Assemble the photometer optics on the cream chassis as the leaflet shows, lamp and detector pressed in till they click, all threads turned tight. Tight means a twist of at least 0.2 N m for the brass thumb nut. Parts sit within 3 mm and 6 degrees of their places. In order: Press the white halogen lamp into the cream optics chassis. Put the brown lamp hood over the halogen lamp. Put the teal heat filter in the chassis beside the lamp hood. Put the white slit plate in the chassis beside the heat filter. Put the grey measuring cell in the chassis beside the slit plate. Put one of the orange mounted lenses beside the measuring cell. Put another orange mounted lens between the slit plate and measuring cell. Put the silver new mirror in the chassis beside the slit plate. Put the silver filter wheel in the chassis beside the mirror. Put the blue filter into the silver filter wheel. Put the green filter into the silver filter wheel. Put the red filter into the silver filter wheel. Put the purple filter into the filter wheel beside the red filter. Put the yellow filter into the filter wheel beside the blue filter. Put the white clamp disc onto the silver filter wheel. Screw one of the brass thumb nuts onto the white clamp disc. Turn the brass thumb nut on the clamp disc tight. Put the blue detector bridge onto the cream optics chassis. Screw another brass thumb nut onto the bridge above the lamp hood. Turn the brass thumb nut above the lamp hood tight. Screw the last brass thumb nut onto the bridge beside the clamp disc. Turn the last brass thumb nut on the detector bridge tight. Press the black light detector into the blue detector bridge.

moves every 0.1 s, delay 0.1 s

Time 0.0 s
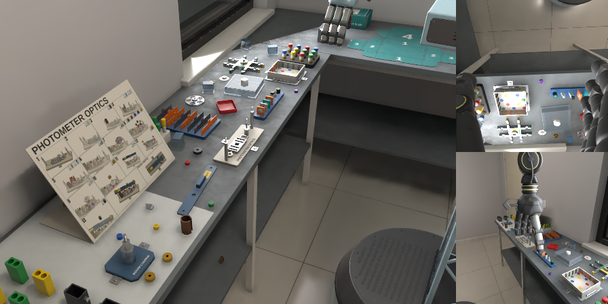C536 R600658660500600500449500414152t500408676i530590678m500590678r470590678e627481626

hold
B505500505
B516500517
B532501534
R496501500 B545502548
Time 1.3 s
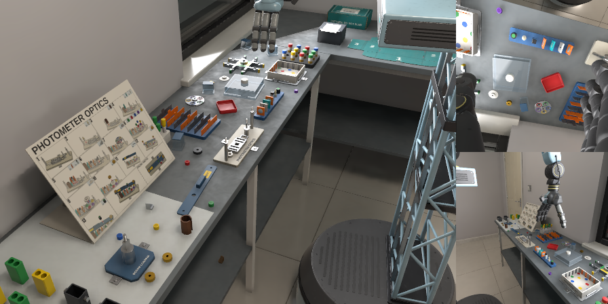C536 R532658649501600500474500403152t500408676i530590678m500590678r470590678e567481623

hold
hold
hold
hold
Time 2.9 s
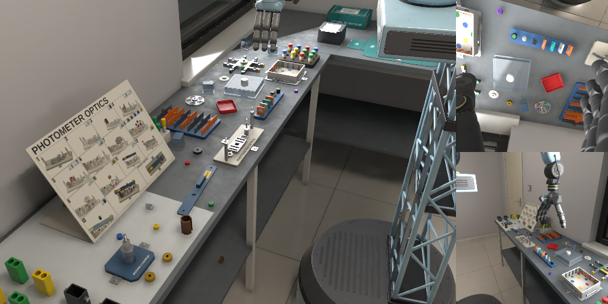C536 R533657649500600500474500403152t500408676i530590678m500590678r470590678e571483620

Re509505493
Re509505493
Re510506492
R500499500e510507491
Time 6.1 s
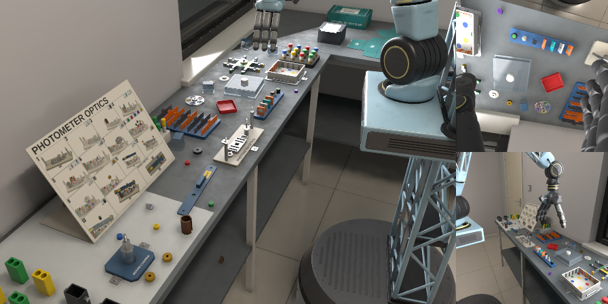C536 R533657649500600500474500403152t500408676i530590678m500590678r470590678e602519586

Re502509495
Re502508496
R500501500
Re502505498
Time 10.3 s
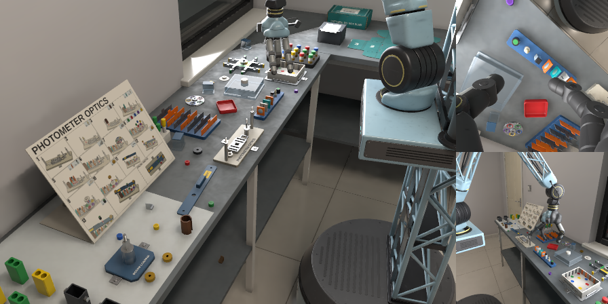C536 R538684651501600496518495402059t500449676i530625657m500532678r470625657e600533601

R502512501500493500500t500512500m500490500
R502512500500494500500t500512500m500495500
R502512501499494500500t500512500m500497500
R502511501499494500500t500512500
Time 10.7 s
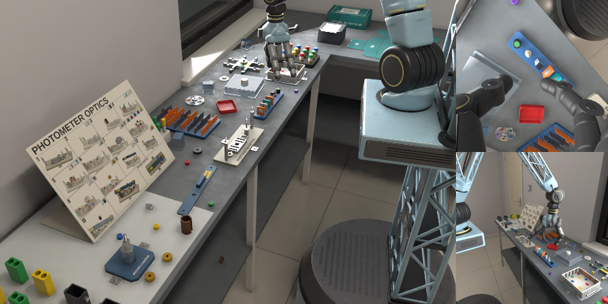C536 R539689652501600495527495404036t500462676i530625657m500522678r470625657e599535605

R502510501500494500500t500513500
R502509501500495500500t500503499m500494499
R502509500500495500500t500512496i500497502m500480492r500497502
R502510501500495500500t500503500i500500499m500501500r500500499
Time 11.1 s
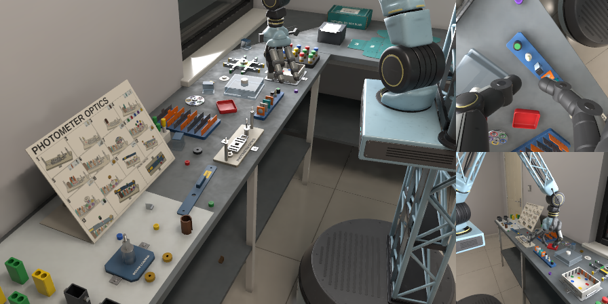C536 R539693652502600495535494406023t500473676i530625657m500520678r470625657e598537608

R502510501500495499500t500504501i500501499m500506502r500501499
R502509501499496499500
R502508501499496500500
R502507501500496500500
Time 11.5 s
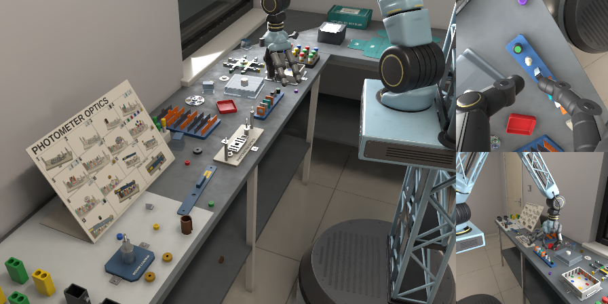C536 R540697653503600494542493409018t500477676i530625657m500519678r470625656e597539611

R501506500500497500500
R501506500500498500500
R501506500500498500500
R501505500500497500500
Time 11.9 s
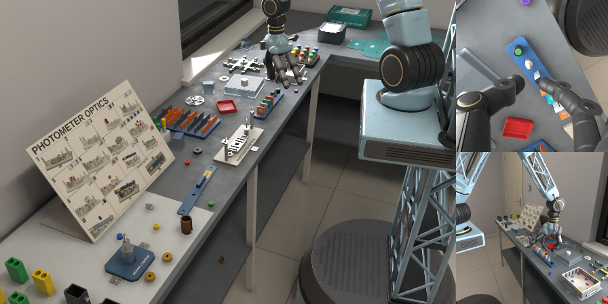C536 R541700653503600494546493411018t500478676i530625657m500520678r470625657e597541614

R501505500
R502505501500498500500
R501505501
R500504500500499500500
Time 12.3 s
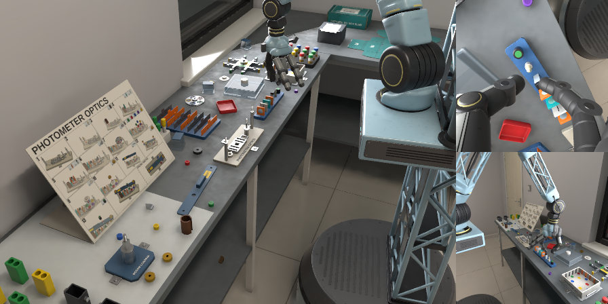C536 R541702653503600494549493413018t500478676i530625657m500520678r470625657e596542615

R500503500
R501503500
R501503500
R501503500
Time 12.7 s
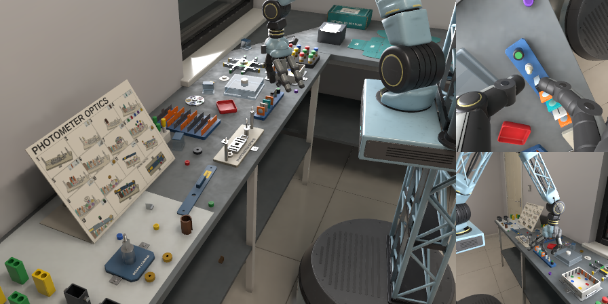C536 R541704653503600494549493413018t500478676i530625657m500520678r470625657e596543616

R501502500
R500502500
R500501500500499500500
hold
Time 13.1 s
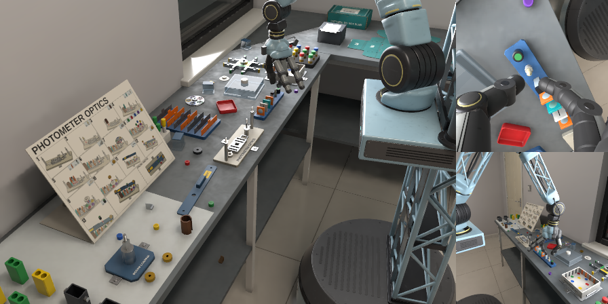C536 R542705653503600494549493413018t500478676i530625657m500520678r470625657e596543617

hold
R500508501
R500516501
R500520501
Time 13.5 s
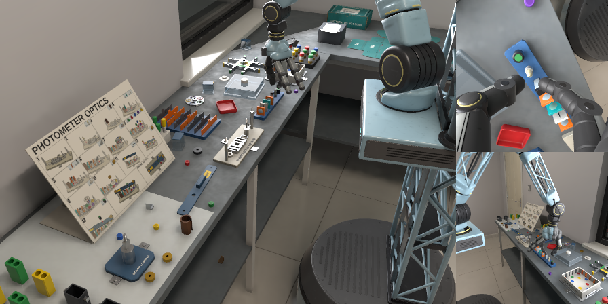C536 R542707654503600494550493413018t500478676i530625657m500520678r470625657e595544618

R500518501
R501514500500501500500
R500510500
R500505500
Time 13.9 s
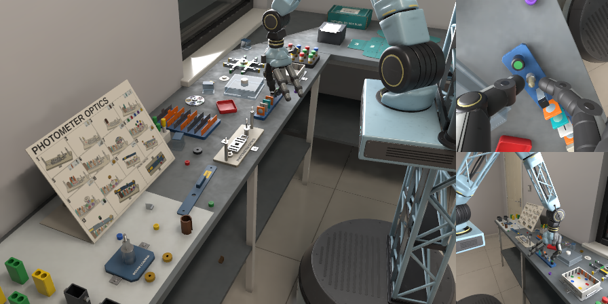C536 R542714654503600494549493413018t500478676i530625657m500520678r470625657e592548622

hold
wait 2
Rt500504500m500496500
Rt500506500m500495500
Rm500495500
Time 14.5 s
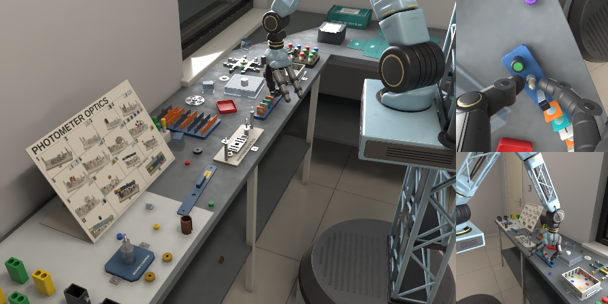C536 R542715654503600494549493413017t500478676i530625657m500519678r470625657e592549623

Rt500506500m500495500
Rt500506500m500495500
Rt500503500m500494500
Rt500508496i500497503m500487494r500497503
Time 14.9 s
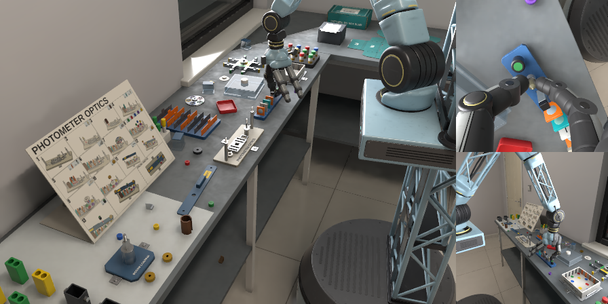C536 R542715654503600494549493413006t500484676i530625657m500514679r470625657e592549623

Rt500516492i500493506m500475487r500493506
Rt500523487i500493506m500466479r500493506
Ri500492506r500492506
R500497500t500523489i500492506m500466481r500492506
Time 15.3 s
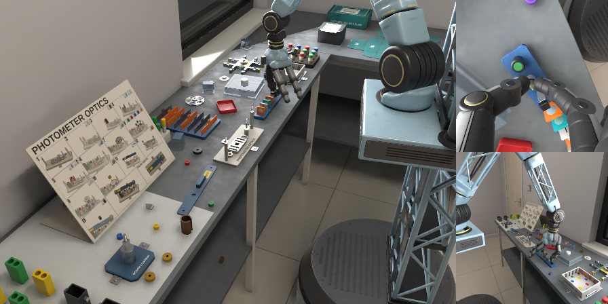C536 R542715654503600494549493413003t500486676i530621661m500512678r470621661e592549623

R500493500i500492506r500492506
R500489500i500492505r500492505
R501486500i500492505r500492505
R500480500i500492505r500492505
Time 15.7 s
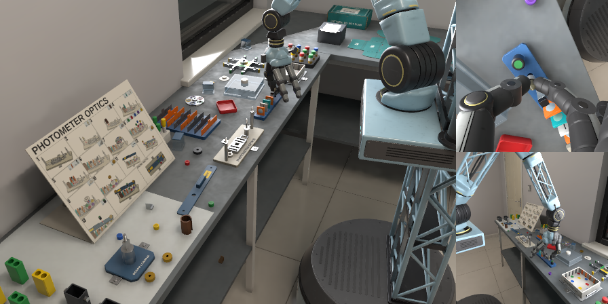C536 R542713654503600494549493413002t500486675i530611668m500512678r470612667e593547621

R500473500i500492505r500492505
R499468498
R498466495
R495468488500501500500
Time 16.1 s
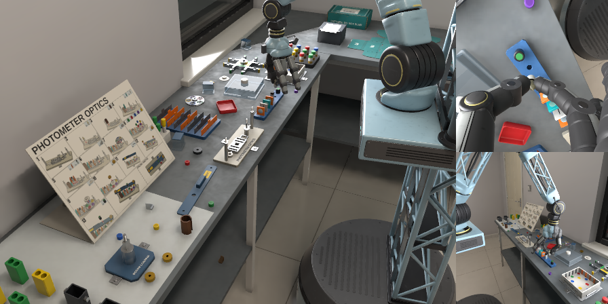C536 R542704654503600494549493413002t500486675i530602674m500512678r470602674e597542616

R491473480500503499500
R487479472500508499500
R485484467499515500500
R484489465499519501500
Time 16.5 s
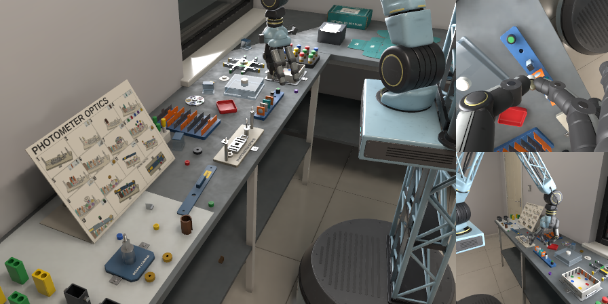C536 R538690646504600494544493410002t500486675i530600675m500512678r470600675e599535605

R484493466500521500500
R484496466500522500500
R485498466499522500500
R485499466499521500500
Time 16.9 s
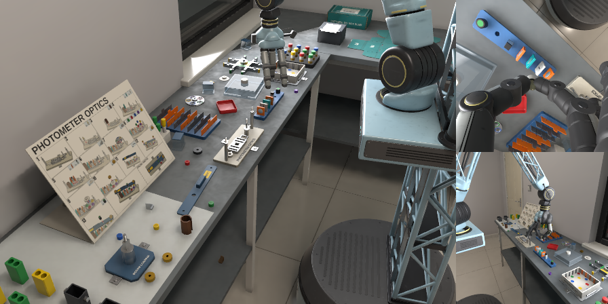C536 R532687633502600494519494402002t500486675i530600675m500512678r470600675e596531595

R484500466500521500500
R485500465500521500500
R485500465500521501500
R485500466499521501500
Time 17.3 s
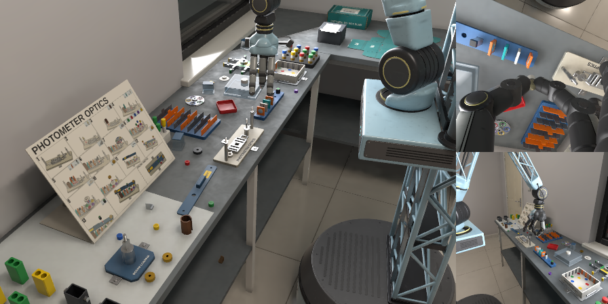C536 R525687617499600493484493402002t500486675i530600675m500512678r470600675e592529588

R485499466499522500500
R485499466500522500500
R485500465500521500500
R484500465500521501500
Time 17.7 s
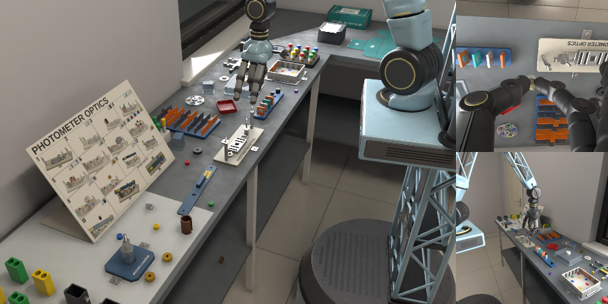C536 R518686602497600494454493412002t500486675i530600675m500512678r470600675e589528580

R484500466500521501500
R485500466499522500500
R485500466499522500500
R484500466500521500500
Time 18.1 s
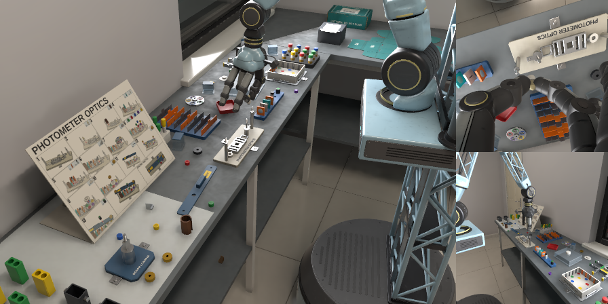C536 R512687587495600495428493431002t500486675i530600675m500512678r470600675e585527572

R484500465500521501500
R485500465500521501500
R485499466500521500500
R484501466500521500500
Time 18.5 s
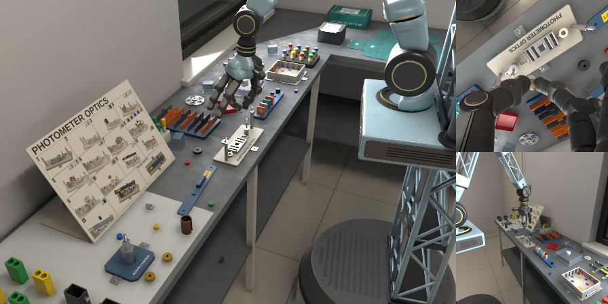C536 R505687573493600498410493456002t500486675i530600675m500512678r470600675e581527564

R484505467500520500500
R487511470500517501500
R489519474499513501500
R491527480499508500500
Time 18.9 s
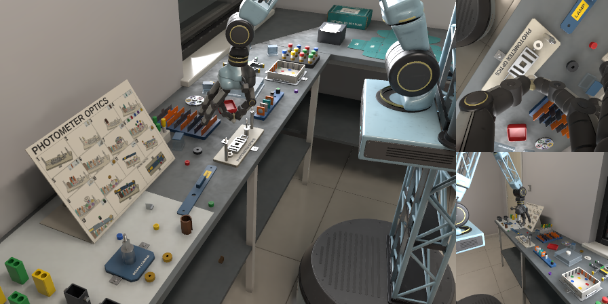C536 R499689559493600500402493483002t500486675i530600675m500512678r470600675e575529555

R493534485500504500500
R496533491
R498528495
R499521498
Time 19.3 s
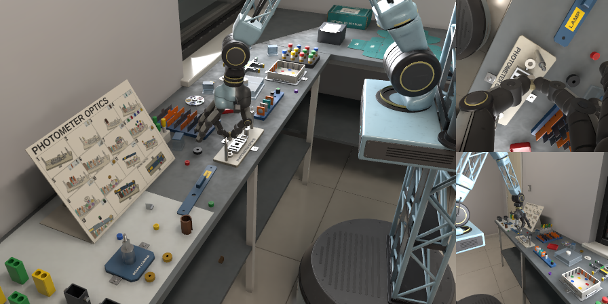C536 R496702552493600500401493492002t500486675i530600675m500512678r470600675e563535552

R500517499
R501511499
hold
hold
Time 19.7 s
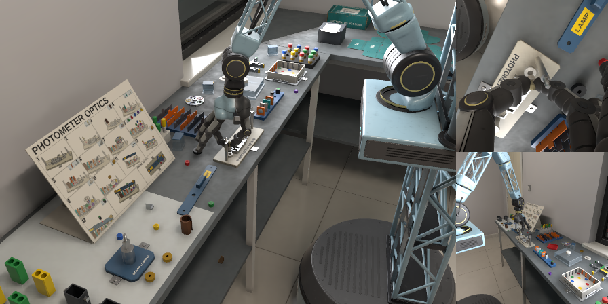C536 R495709552493600500401493491002t500486675i530600675m500512678r470600675e556539552

hold
hold
hold
R500502500
R500504500500500501500
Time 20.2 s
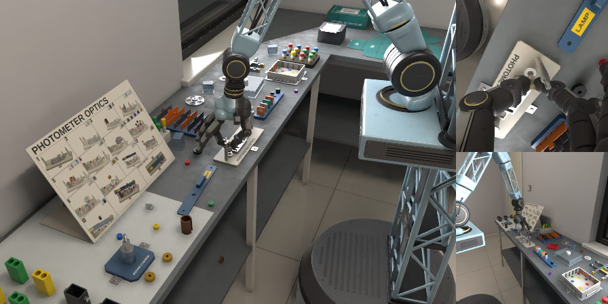C536 R495709552493600500401493491002t500486675i530600675m500512678r470600675e556539552

R500505499500500502500
R501504499
R501504500
R500504500
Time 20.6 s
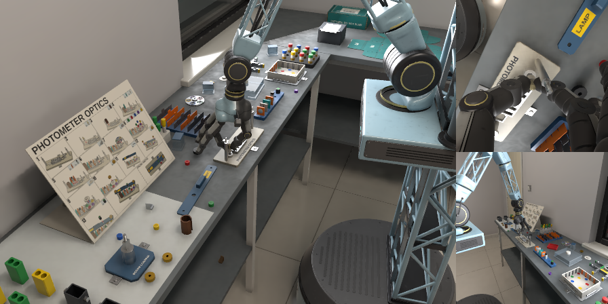C536 R495711551491600500401491491002t500486675i530600675m500512678r470600675e555540552

R500504500t500522489m500465480
R500504500
R500504501
R500504500
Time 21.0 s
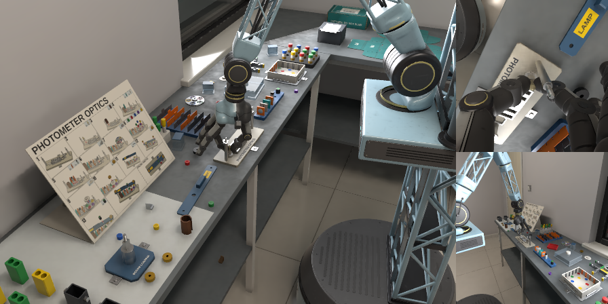C536 R495713551491600500401491491002t500486675i530600675m500512678r470600675e554541552

R501504500
R500505500
R500507500
R500508500
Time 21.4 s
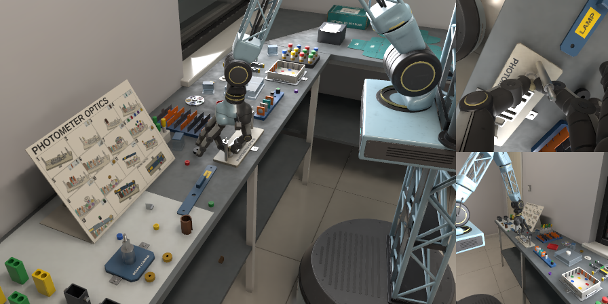C536 R496714551491600500401491491002t500487675i530600675m500512678r470600675e553541552

R500510500
R500511500
R499500500
R499500500500500500500
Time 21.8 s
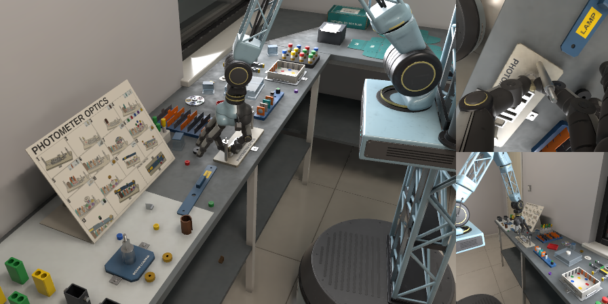C536 R496714551491600500401491491001t500487675i530600675m500512677r470600675e553541551

hold
Rt500523489m500466481
hold
hold
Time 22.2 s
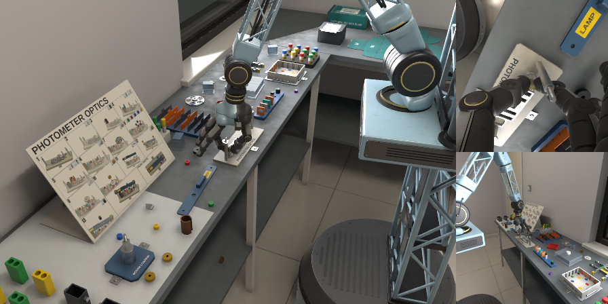C536 R496714551491600500401491491002t500486675i530600675m500512677r470600675e553541551

R500499500
R500498500
R500498500
hold
hold
R500500500
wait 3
Rt500514494m500479490
Rt500502499m500496499
Rt500499500m500501500
hold
Rt500499500
Rm500500499
Rt500497499m500502499
Rm500503499
Rt500497499m500502500
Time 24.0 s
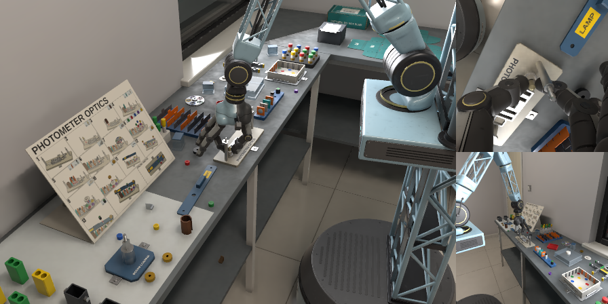C536 R496714551491600500401491491008t500483676i530600675m500515678r470600675e553541551

Rt500499500i500509494r500509494
R500497500t500499501i500514491m500501501r500514491
R500492500i500519487r500519487
R500485500i500516489r500516489
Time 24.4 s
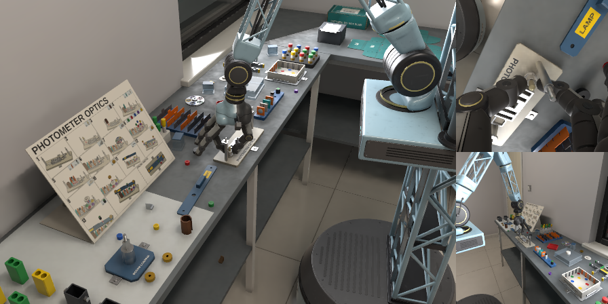C536 R495713551491600500401491491012t500481675i530606670m500517678r470607670e554541551

R500479500i500511491r500511491
R500473500t500497500i500506495m500503500r500506495
R500466500t500494500m500506500
R500462499t500490500i500502498m500510500r500502498
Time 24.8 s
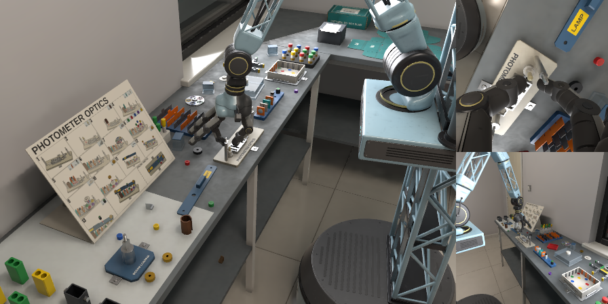C536 R495705551490600500401490491014t500480676i530623659m500518678r470623659e561536551

R499464496t500489500m500511500
R496470490500502500500
R492478480500505499500
R489484471500509499500
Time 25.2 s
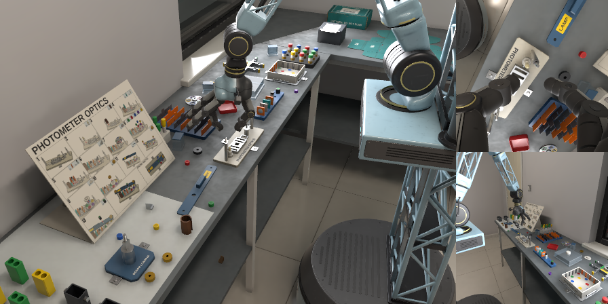C536 R495690550490599500401490492036t500469676i530624657m500529678r470624657e572530550

R488491466500514499500
R488495466500518500500
R488499466500520499500
R488500467500520499500
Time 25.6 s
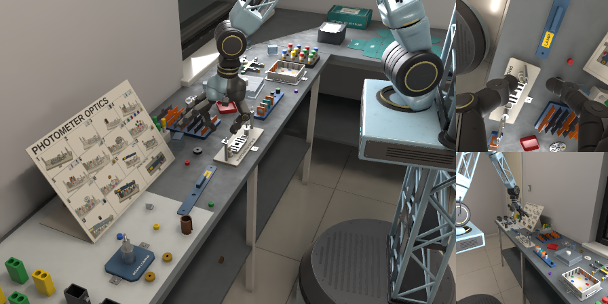C536 R491686538491600502401491508039t500468676i530624657m500530678r470624657e572530542

R488501467499519499500
R488500467499519500500
R488500467499520500500
R488500466500520500500
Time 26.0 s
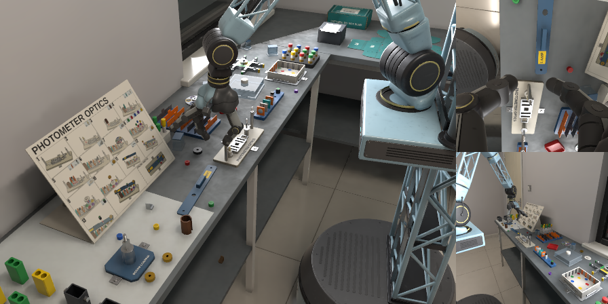C536 R485686523494600504409493540040t500467676i530624657m500531678r470624657e568533532

R488500467500519500500
R488500466499519500500
R488500467499519500500
R488500467499519500500
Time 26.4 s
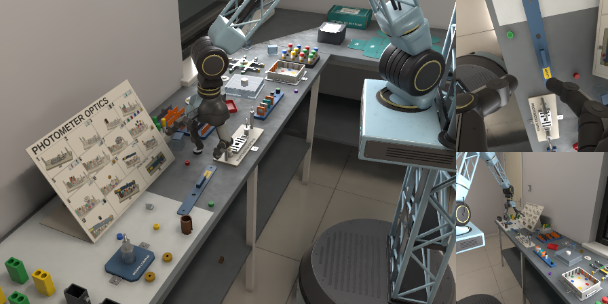C536 R480686508496600505424494565040t500467676i530624657m500531678r470624657e565536522

R488500467499519500500
R488500467499519500500
R488500467499520500500
R488500467499520500500
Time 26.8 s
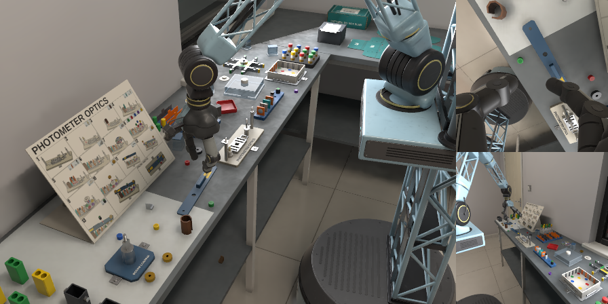C536 R475686494497600505445495584040t500467676i530624657m500531678r470624657e562541513

R488500467499519500500
R489503467499518500500
R490508469499518500500
R490516472499515500500
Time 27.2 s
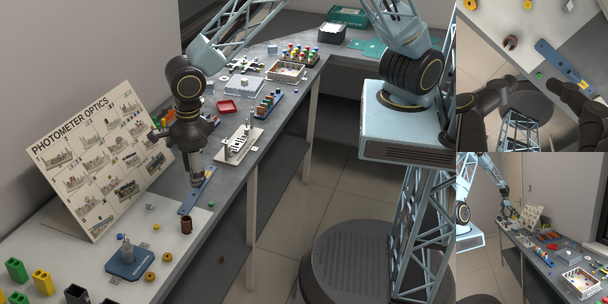C536 R470686480499600504471496596040t500467676i530624657m500531678r470624657e559547503

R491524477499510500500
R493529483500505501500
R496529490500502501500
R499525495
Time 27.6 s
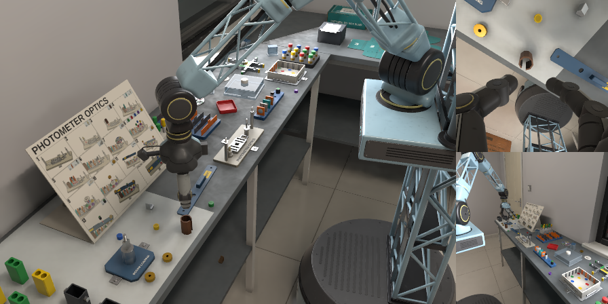C536 R466695470500600504487496599040t500467676i530624657m500531678r470624657e554555495

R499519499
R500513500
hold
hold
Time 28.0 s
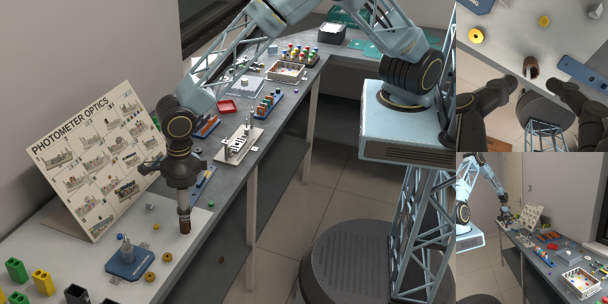C536 R466704469500600504488496599040t500467676i530624657m500531678r470624657e550560492

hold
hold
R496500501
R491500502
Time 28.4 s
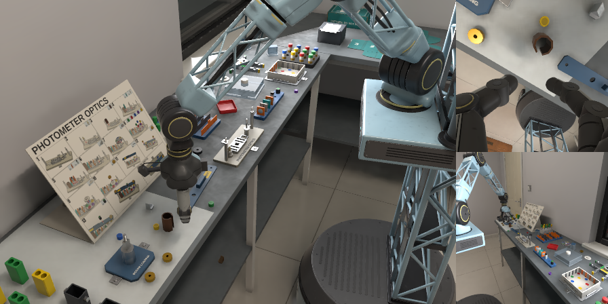C536 R466704469500600504488496599040t500467676i530624657m500531678r470624657e550560492

R485500504500501500500
R482500504
R480500504
R480500504499501500500
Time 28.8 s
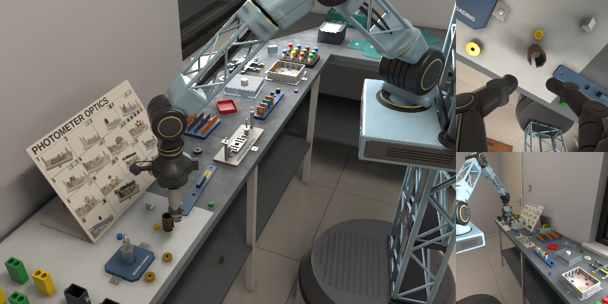C536 R460704470500600504489496599040t500467676i530624657m500531678r470624657e547563493

R483500504
R487499503
hold
R498500501
